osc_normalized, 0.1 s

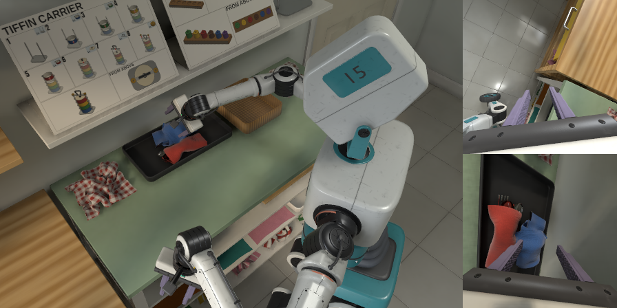R 727 -162 880, 59 -26 -77, 70 -31 64, 89. L 367 432 926, 22 12 -97, 96 15 24, 51. Base. Camera 51 764 1942, 29 -61 -74, -90 -43 0

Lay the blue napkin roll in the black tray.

[-0.002, -0.009, -0.025, 0.020, 0.010, -0.001, -0.39, 0.000, 0.000, 0.000, 0.000, 0.000, 0.000, 0.20, 0.000, 0.000, 0.000]
